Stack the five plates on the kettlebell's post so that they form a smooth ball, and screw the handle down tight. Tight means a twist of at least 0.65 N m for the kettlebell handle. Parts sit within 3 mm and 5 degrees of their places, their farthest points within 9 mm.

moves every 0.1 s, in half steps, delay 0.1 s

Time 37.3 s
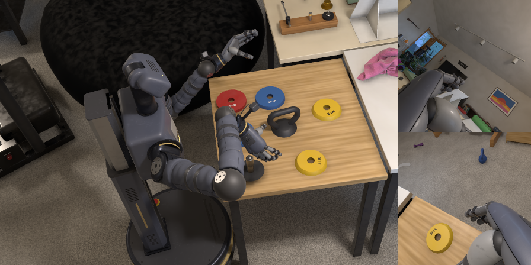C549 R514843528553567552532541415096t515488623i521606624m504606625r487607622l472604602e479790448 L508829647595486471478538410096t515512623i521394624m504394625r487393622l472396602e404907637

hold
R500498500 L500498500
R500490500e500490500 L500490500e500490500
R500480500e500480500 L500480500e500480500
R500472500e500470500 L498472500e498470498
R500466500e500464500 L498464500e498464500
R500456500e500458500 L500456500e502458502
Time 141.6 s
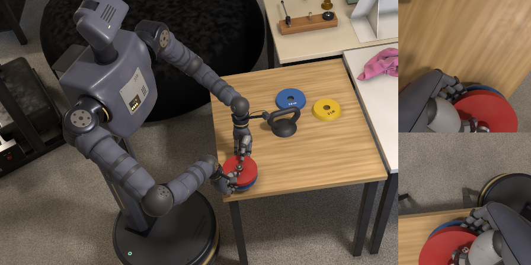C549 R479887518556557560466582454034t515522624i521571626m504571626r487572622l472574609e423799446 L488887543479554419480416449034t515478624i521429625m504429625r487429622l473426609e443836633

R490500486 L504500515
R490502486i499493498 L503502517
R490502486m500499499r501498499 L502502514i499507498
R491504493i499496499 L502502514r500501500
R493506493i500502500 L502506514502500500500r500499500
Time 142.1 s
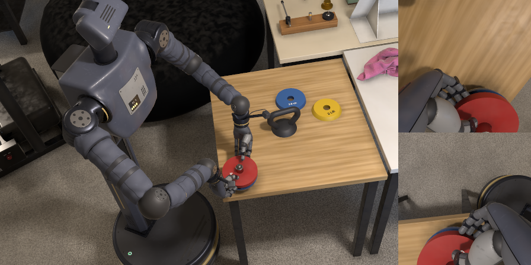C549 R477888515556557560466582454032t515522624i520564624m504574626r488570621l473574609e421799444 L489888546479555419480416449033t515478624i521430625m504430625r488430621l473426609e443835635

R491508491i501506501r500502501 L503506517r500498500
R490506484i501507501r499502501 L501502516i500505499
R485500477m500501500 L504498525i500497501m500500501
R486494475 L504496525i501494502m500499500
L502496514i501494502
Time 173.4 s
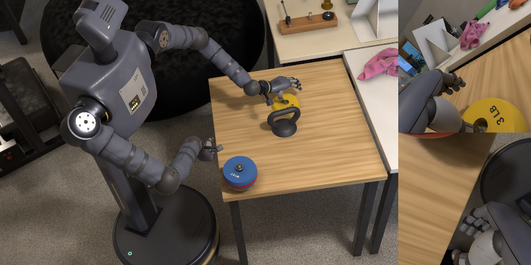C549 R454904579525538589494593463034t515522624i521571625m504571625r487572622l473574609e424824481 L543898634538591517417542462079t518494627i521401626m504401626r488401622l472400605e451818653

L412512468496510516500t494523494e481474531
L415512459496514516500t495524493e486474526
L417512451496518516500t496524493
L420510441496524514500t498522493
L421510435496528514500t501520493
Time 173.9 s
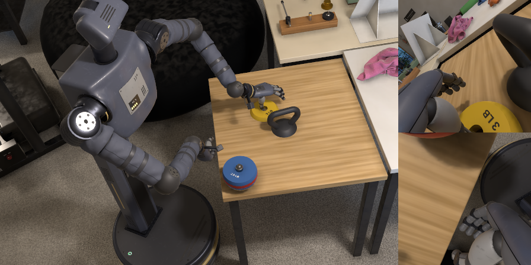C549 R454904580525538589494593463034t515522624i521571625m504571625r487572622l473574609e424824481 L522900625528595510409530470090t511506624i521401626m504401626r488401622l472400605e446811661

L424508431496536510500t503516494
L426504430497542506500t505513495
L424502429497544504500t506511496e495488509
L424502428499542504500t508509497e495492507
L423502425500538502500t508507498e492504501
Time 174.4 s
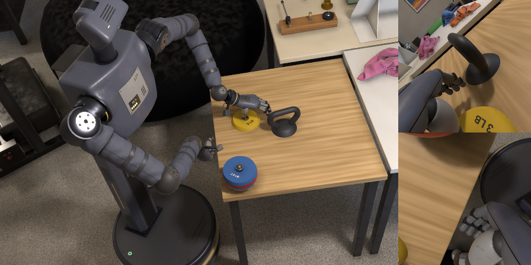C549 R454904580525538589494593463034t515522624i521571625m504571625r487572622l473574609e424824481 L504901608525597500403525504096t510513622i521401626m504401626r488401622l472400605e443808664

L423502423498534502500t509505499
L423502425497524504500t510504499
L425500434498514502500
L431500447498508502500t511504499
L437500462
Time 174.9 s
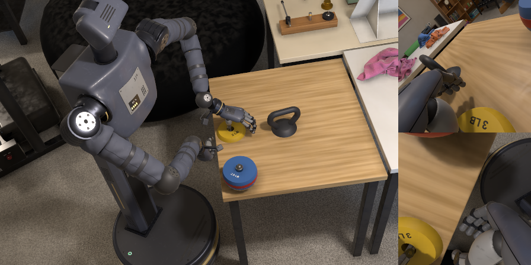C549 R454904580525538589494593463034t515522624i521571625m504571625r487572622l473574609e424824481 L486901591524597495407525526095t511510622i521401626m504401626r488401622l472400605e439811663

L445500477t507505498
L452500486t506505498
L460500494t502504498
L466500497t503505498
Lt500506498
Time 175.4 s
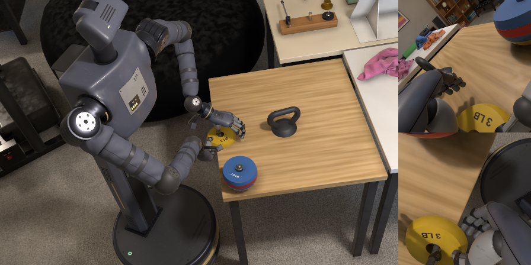C549 R454904579525538589494593463034t515522624i521571625m504571625r487572622l473574609e424824481 L475901587524597494407525527091t515507623i521401626m504401626r488401622l472400605e434814663

L486500498t502507498
Lt500507498
Lt503507499
hold
Lt501505499
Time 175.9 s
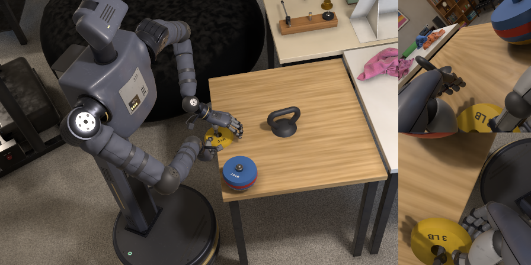C549 R454904579525538589494593463034t515522624i521571625m504571625r487572622l473574609e424824481 L473901587524597494407524527092t514508623i521401626m504401626r488401622l472400605e433814663

Lt503504499
Lt505504499
Lt506503499
L498502498t504502499
Lt504501500
Lt503500500
Lt503499501
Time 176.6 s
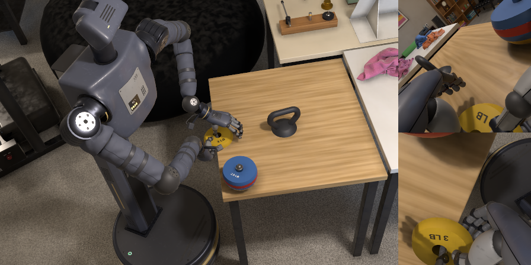C549 R454904580525538589494593463034t515522624i521571625m504571625r487572622l473574609e424824481 L473901587523597494407524527093t517509623i521401626m504401626r488401622l472400605e433814663

R500498502 L494500499t502498500
R499494506 L488500498
R493490507e492506497 L484500498t501498500
R486486502e485510490 L480500497
R476488498502500500500i500499500e478514484 L472500498t503501501e494502499
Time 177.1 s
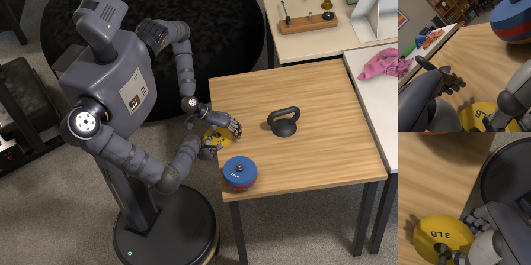C549 R454903580525538589494593463035t515522624i521572625m504572626r487572622l473574609e423824481 L471901587523597494407524527087t516503624i521401626m504401626r488401622l472400605e432814663

R468494499m500498499e484512487 L464500496t503502500
R470496497i500495500e493502491 L466500495
R478496499i499494500m500495498e503496494 L474500496t503505500
R490496498i499493499 L486494498t503507500
Ri499492499m500493498 L494486499t503508499
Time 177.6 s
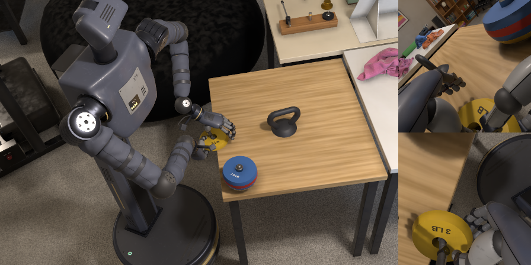C549 R447902580525537589494593463038t515522624i521576626m504575626r487572622l473574609e420826478 L465901586523597494407524527083t515498625i521401626m504401626r488401622l472400605e430815663

R500496500i500492499 L498474500t502508499
Ri500491499m500493498 L500464500t502508498
Rm500493498 L502470500t501507498
Ri500491499m500493498 Lt499502500
L500498500t498499501
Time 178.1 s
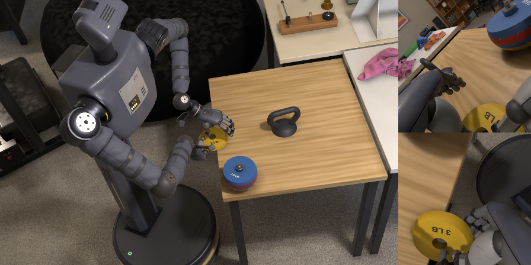C549 R447902580525537589494593463036t515522624i520573626m504573625r487572622l473574609e420826478 L464895586523597494407524527091t518507624i521401626m504401626r488401622l472400605e431812665

Ri501492498m501494498 L500500500t498498501
hold
Lt499499500
hold
Lt500499500i500501500m500501500r500501500l500501501
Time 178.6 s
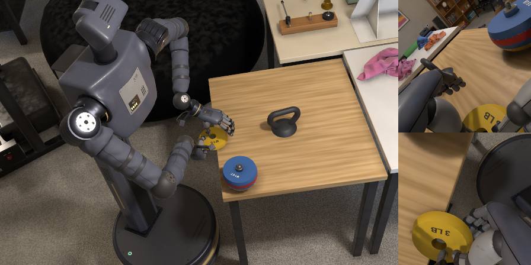C549 R447902580525537590494593463034t515522624i522571625m504571625r487572622l473574609e420826478 L464894586523597494407524527090t515506625i521401626m504401626r488401622l472400605e431812665

L498498502498496502500t500491500i500510500m500509500r500509500l501508504
Ri499493499 L497498504497490506500t500489500i500512500m500511500r500511500l501509504
L496498510494476513500t500490500i500511500m500511500r500511500l501508503
L494496513489464519500t500490500i500511500m500512500r500511500l500510502
Rm499496499 L491494517488456524500t500490500i500511500m500512500r500511500l500513501
L493494519486450526500t500490500i500511500m500512500r500512500l500512500e498498502
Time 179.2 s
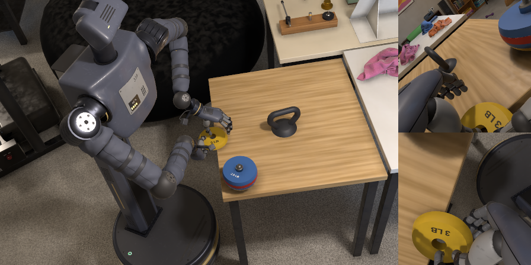C549 R447902580525537590494593463034t515522624i521571626m504571625r487572622l473574609e420826478 L463894588516598492402516510064t515494625i521415626m504414626r488414622l473412609e430812665

L495496521486448528500t500491500r500510500l500510499
L496496524486448528500t500491500i500506500m500506500r500505500l500503500
Ri500493498 L496496526486450528500t500496499i500504499m500503499r500503500l500502500
Rm501496499 L498496526486450528500t500500499i500502500
L498496528487448528500t500496499i500503499m500502499
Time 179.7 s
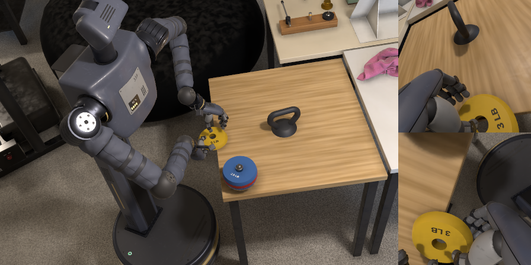C549 R447902580525537590494593463034t515522624i521571626m503571625r487572622l473574609e420826478 L461893593496598481408489463038t515480625i521427625m504427626r488427622l473425609e429810666

Ri500494498 L498496528486448528500t501482496i499509498m500505499e512478512
L496500528482450526500t500497500i500501500m500501500
Rm500497499 L491506529480450523500i500498501
L486510528477450521500t499508502
Ri499493499 L482512527471450516500
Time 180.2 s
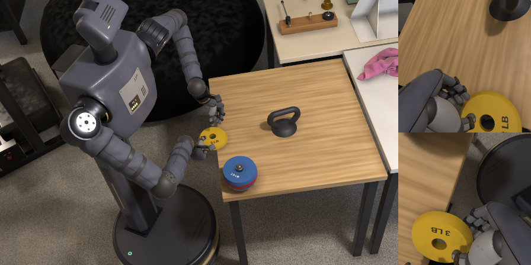C549 R447902580525537590494593463034t515522624i521571625m504571625r487572622l473574609e421826478 L460893600486591461441461430028t516474623i521431625m504430625r488428622l473426609e431803670

L478516527470450513500
L476518527468450511500
Ri500493499 L474518526468450509500
L472520526468450509500e424488506
L475526520470452510500e402510495
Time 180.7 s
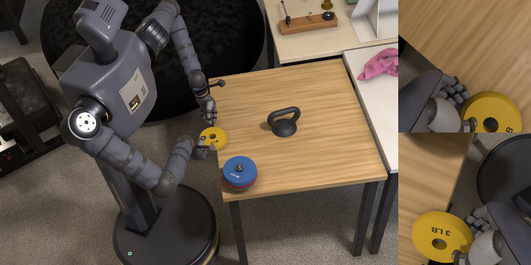C549 R447902580525537590494593463035t515522624i520572625m504571625r487572622l473574609e421826478 L455896606501574433482434427033t515477624i521429626m504429625r488428622l473426609e423794675

L479534515470452512500e409524486
L493536495474462512500
L506534475482474511500
Ri500492499 L512524463490486511500
L509510467496496510500
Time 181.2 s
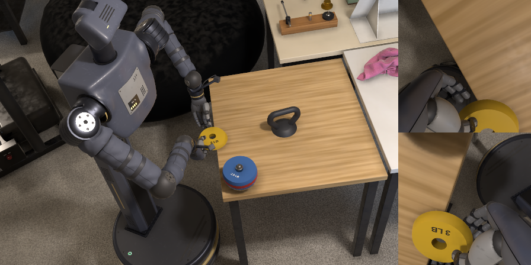C549 R447902580525537590494593463035t515522624i521572625m504572625r487572622l473574609e420826478 L453904607522557421515418445033t515477624i521429626m504429625r488428622l473426609e408800672

L503494478499500506500
L499482492499500504500
R492498499 L494482499
R484498500i500492498 L484490500
R478498499 L478494497r500502499
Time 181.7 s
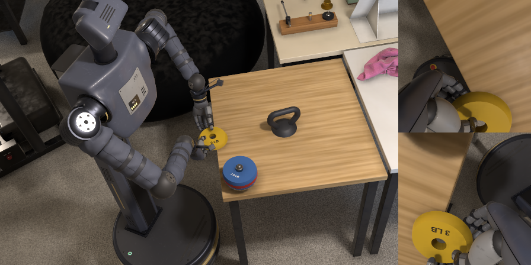C549 R446902580525537590494593463034t515522624i521571626m504571625r487572622l473574609e420826478 L453903602521557420521418447034t515477624i521428626m504428625r488427622l473426609e410802672

R474498496 L476494496
R480502497 L482496497m499501500
R490510498i499494498m500499500
R498516498 L500498500500500502500r500503499
R500518498i499496499 Li500502499m500502500r500504499
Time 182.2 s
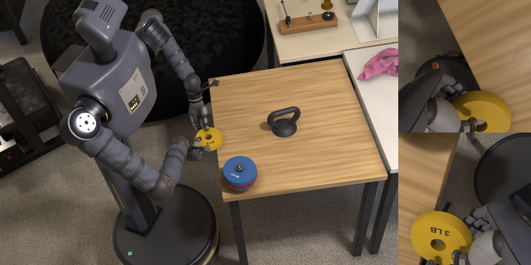C549 R442903580525537590494593464032t515522624i521569625m504569625r487572622l473574609e418828477 L449903601521556420521418447035t515478624i521428626m504427625r488426622l473426609e406801671

R510514498494496499500m500502500e504500511 Lr500505499
R525504498486492500500i500502501e514494516 Lm500503500r500506499
R545498499478488499500i501505501e548466532 Lr500508498
R559494499472484498500i501505501e588428556 Li500501500m501503499
R553488496474486498500e583422551 Lm501503499r500509498
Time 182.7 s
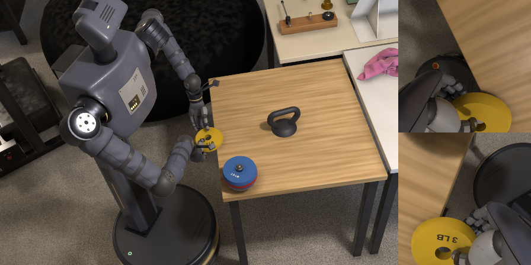C549 R447906580520545587497589455032t515522624i521567625m504571625r487572622l473574609e422826482 L449903601521556420521418447034t515478624i521429625m503428626r487424622l473426609e406801671

R531482497484492500500e548448528 Li500500501m501503499r500510498
R509478497494498499500 L494492499501500492500
R500474498498500498500 L490484496505500481500r501509498
R498470498501500496500e500496486 L490476496506500477500r501508498e413502476
R498468500e497500483 L494470499505500479500i500502499e413498472
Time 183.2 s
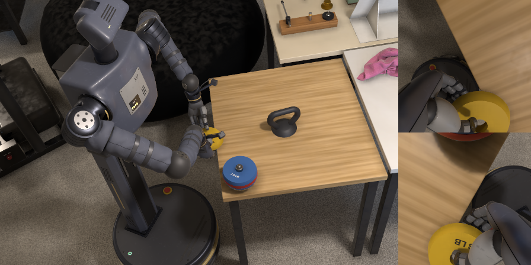C549 R454902579515555582501583444036t515522624i521575626m504572625r487572622l473574609e434814488 L449902601525556421515417446035t515478624i521427626m504429626r487429621l473426609e400802670

R498476500i499494499m500499500e498500488 L496478501504500486500r500504499e441496479
Ri499493499 L498490502i500504499r500503499e475498490
Ri499492499 Li500505499m499501499r500501499
Ri500491499 Lr501501500
Ri500491499 Li500506499r501500500
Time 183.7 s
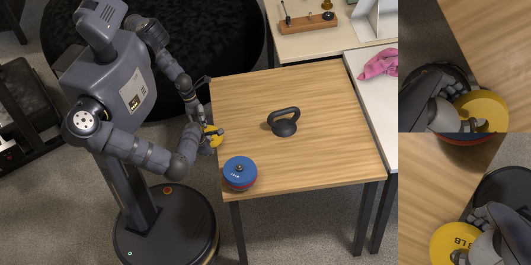C549 R454898579516555582502583444037t515522624i521575626m504572625r487572622l473574609e433814486 L448898601530555422507417444035t515478624i521426626m504429625r487432621l473426609e388802666

Ri500491499 Li499507499
Rm500499500 Lr500501500
Ri500491498 Li499507499r499500500
Rm500499500 Li500507499
Ri500491498 Li500508499m501501500r500499500
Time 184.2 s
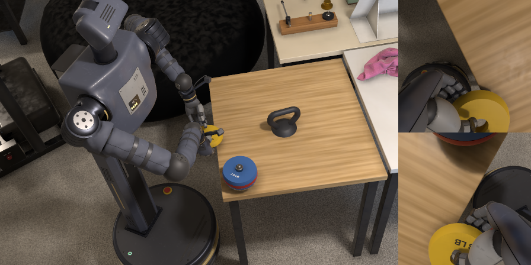C549 R454898579516555582502583444035t515522624i521573626m504571625r487572622l472574609e433814486 L448898601530555422507417444035t515478624i520427626m503429625r488430621l473426609e388802666

R501490496i500492499 L503490496
R505484491500502500500m500501500e500498488 L507484491500502500500i500508498
R515474480500506500500e498496475 L517474480500506500500
R521464471498508500500l500498500e499490465 L529462472500508500500
R532448461498510498500e503480456 L542448462502510498500e530512505
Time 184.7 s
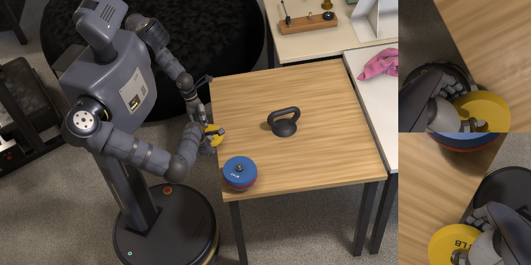C549 R456895577518555582501583444034t515522624i521571626m504572625r487572622l472575609e433814483 L450895599529555421506417444034t515478624i521428625m504429625r488428621l473426609e390802667

R538436451500512498500e502474448 L552438453502512498500i500508499e529526496
R543428444500514498500l501497500e511456445 L559428446500514498500e545528497
R545426444500514500500e516444450 L559426444500516500500
R547426445500516500500 L561426445500516500500
R547426445500516500500 L561426445500516498500
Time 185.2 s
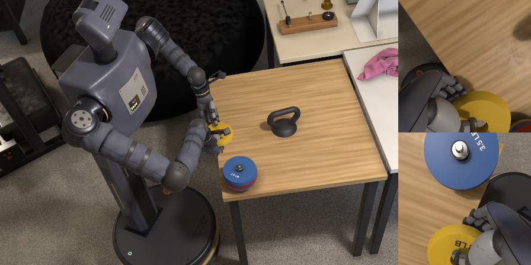C549 R467879564528555579496583444034t515522624i521571625m504572625r487572622l472575609e435805470 L464879587520555419499418443034t515478624i521428625m504429625r488428621l473426609e402808667

R544430440500516498500i499494498 L560430440498516498500
R539438433500520498500 L559438432498520498500r500500501
R531464420500524498500l501497500 L555462418500524498500i500508498m499501500r500499500
R520490410500530498500i500495499 L549488404501530496500
R508516406500532498500 L540512401501532496500
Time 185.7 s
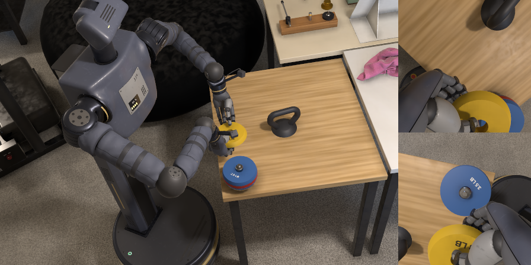C549 R479863546542554573487583446034t515522624i520570625m504572625r487572622l472574609e434793456 L480864570506555417488418445034t515478624i521429625m504429625r488428622l473426609e428817661

R500528411500530498500 L531526406501530496500
R491534426500526498500l501496500 L521530418500526498500m501500500r500501500
R491528442498522498500i500496499 L516526436500522498500
R494520461498516498500 L511516457500516498500i500508499
R495510477500510500500i500495500 L506508475498508498500m500499500
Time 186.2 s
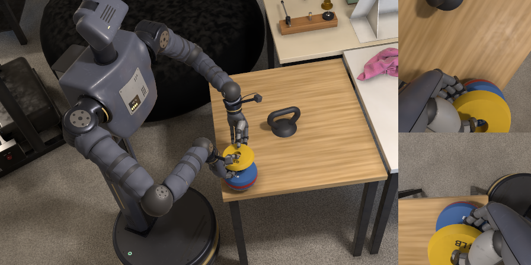C549 R480871524560553560475584451034t515522624i521571625m504572625r487572622l473574609e423797444 L487871546485555418473418450034t515478624i521429625m504429625r488428621l473426609e445830641

R498504490i500495500 L502502488
L498498498500500498500
hold
Ri500494499l500497499 Li499509498
hold
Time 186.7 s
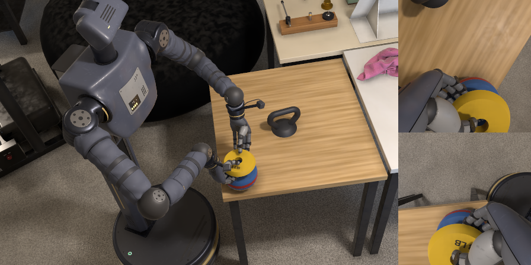C549 R480873521563552558474584452035t515522624i521572626m504572625r487572622l473574609e421798443 L488872543482555419470418451034t515478624i522428626m504428625r488429621l473426609e446832638

R498502502 L498502500500500500500
R496508501500502502500 L498510500
R496516501i500494498 L496518501502500502500
R496520499500500502500l501498500 L496522501
R498520500 L498520502i500509498
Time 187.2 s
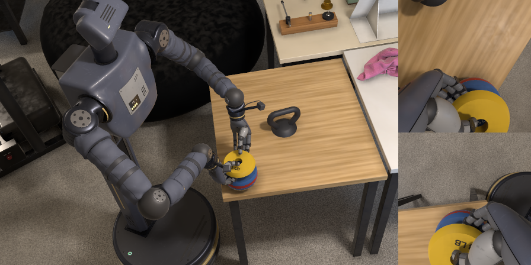C549 R480875521563553557473584453035t515522624i521571626m504572625r487572622l472573609e421799444 L487875543482555419471418451034t515478624i521428625m504428625r488429621l473426609e446832637

R498514500 L498514502
Rl500498501 L499508504
L501502508
Rr500501500 L502502512
Ri500496500m499505501 L504502515
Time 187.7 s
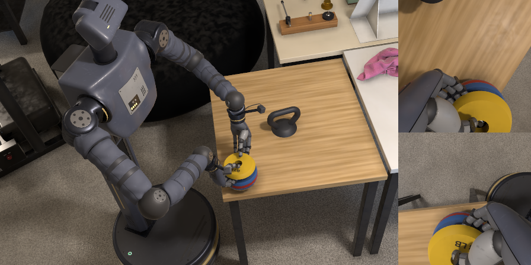C549 R480878521562553557472583452032t515522624i521570625m505568625r487571622l472574609e421801445 L487879543481555419471418451033t515478624i521430625m504430625r488429621l473426609e445833637

Ri500497500 L505500519500500498500
Rm499506501r500502500 L505500521i500506499
Ri500499500m499506501 L505498521i500505499
Rm499506501l500500499 L503496519i500504499e505486517
Rm499506501 L499494506
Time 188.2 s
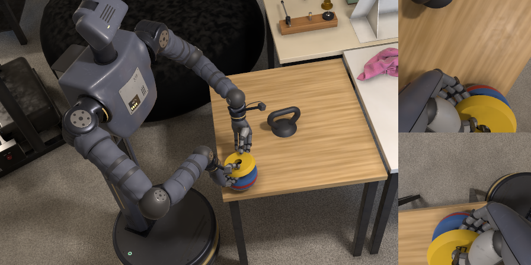C549 R480878521562554557472583452032t515522624i521568625m504569625r487572622l473572610e421800445 L489880548482555419471418451033t515478624i521431625m504428625r488428622l473426609e444831640

Ri500503500m499506501r500499500l500501500 L497498491i500496501
Rl500502500 L497500483i500494501
Rm500507501 L497500481
L495498483
Ri500501500 L495500483m500501500
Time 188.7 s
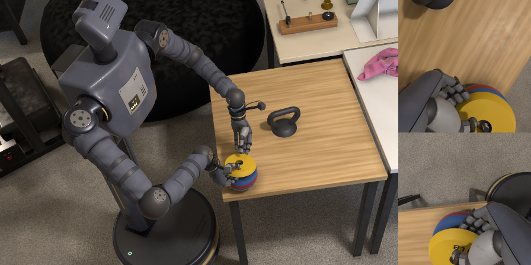C549 R479878521562553557472583452033t515522624i521570625m504570625r488572622l472574609e421800445 L488879547482556419471418450034t515478624i521430625m504428625r488428622l473426609e445831640

L496500487
Ri500498500 L496502487
R495506491m500507501 Lm500502501
R491506482i500497500l500499500
R487506478m500508502 L498502498
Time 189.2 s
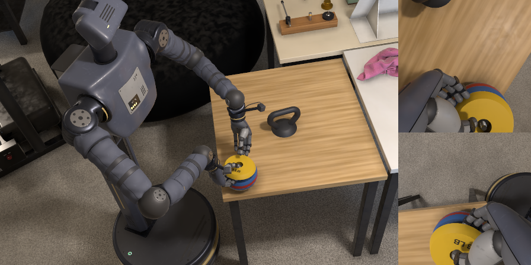C549 R479878521562554557472583452035t515522624i521573626m504570625r487572622l472574609e421800444 L488879545482556419471419450034t515478624i521429625m504428624r488428622l473426609e445832639

R488508476i499496499 L499502504
R493506483i499495499 L502502512
R494508487 L505502521
R492508487i500496500m500506501 L507502523
R489508482 L505502519m500499500
